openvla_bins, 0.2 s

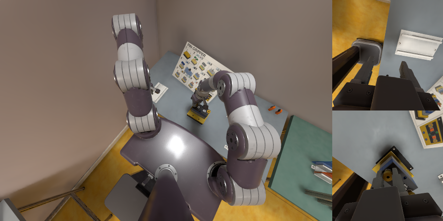R 213 -48 852, 0 38 92, 93 -35 14, 25. L -130 -102 868, 0 37 93, 57 -76 31, 66. Base. Camera 913, 0 -38 -92

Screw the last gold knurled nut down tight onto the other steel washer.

128 129 128 128 160 206 0 128 128 128 128 128 128 178 128 128 128
